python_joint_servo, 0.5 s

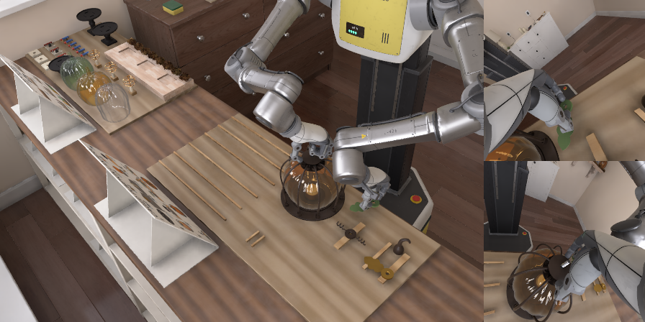R joints 65 15 -44 85 95 -99 -60, 562 75 963, -2 -3 -100, -72 69 -1, 37, tips 13 16 128, 16 89 130, 7 48 68, -11 47 60. L joints 72 52 -89 102 109 -91 -130, 510 251 833, 1 0 -100, 98 -19 1, 12, tips 17 -31 122, 18 -71 124, 7 -47 73, -11 -45 64. Torso joints 737. Base. Camera 1386 620 1903, -51 -51 -69, -63 77 -10
right.servo_j([1.127, 0.270, -0.762, 1.479, 1.665, -1.722, -1.045])
right.gripper.move(0.037)
right.move_thumb(0.013, 0.016, 0.128)
right.move_index(0.016, 0.089, 0.130)
right.move_middle(0.007, 0.048, 0.068)
right.move_ring(-0.011, 0.047, 0.060)
left.servo_j([1.255, 0.902, -1.549, 1.776, 1.908, -1.585, -2.264])
left.gripper.move(0.012)
left.move_thumb(0.017, -0.031, 0.122)
left.move_index(0.018, -0.071, 0.124)
left.move_middle(0.007, -0.047, 0.073)
left.move_ring(-0.011, -0.045, 0.064)
torso.move(0.737)
base.move(0.000, 0.000, 0.000)

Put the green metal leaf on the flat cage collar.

right.servo_j([1.102, 0.372, -0.695, 1.650, 1.716, -1.719, -0.832])
right.gripper.move(0.039)
right.move_thumb(0.012, 0.013, 0.129)
right.move_middle(0.007, 0.046, 0.076)
right.move_ring(-0.011, 0.044, 0.067)
left.servo_j([1.288, 1.126, -1.452, 2.006, 2.024, -1.319, -1.779])
left.gripper.move(0.000)
left.move_thumb(0.017, -0.043, 0.118)
left.move_index(0.020, -0.060, 0.119)
left.move_middle(0.007, -0.048, 0.068)
left.move_ring(-0.011, -0.046, 0.061)
